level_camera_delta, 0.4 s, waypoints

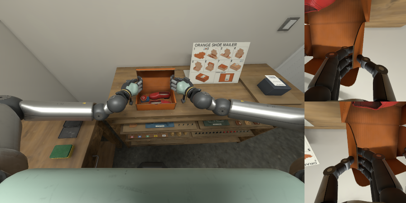R 134 415 480, -36 27 89, -93 0 -38, 0, tips 0 -11 144, 23 8 147, 0 6 146, -23 3 145. L -89 418 473, 27 27 92, -96 -1 28, 0, tips 0 12 144, 23 -7 147, 0 -5 146, -23 -3 145. Base. Head 0 53. Camera 595, 0 80 60, 100 0 0

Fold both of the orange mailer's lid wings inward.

R491522471500501500500t500509497i500491496m500497498r500495498 L511522471500498500500t500491496i500509497m500504498r500503499 B500500500
